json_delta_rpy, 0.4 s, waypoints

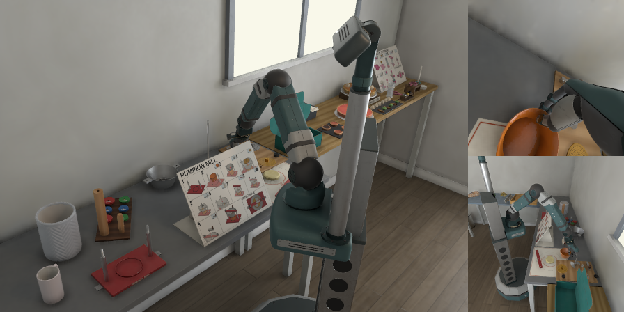R 404 -447 38, -13 18 -98, 57 -79 -22, 0, tips 15 39 124, 24 51 125, 6 52 125. Base. Camera 5 1279 1039, 20 -85 -48, -97 -24 2

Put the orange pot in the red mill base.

{"arm": {"position": {"x": -0.1, "y": -0.1, "z": 36.6}, "thumb": {"thumb_x": 5.1, "thumb_y": 37.7, "thumb_z": -21.5}, "index": {"index_x": -5.5, "index_y": -18.5, "index_z": -10.5}, "middle": {"middle_x": -1.9, "middle_y": -19.4, "middle_z": -11.5}}}
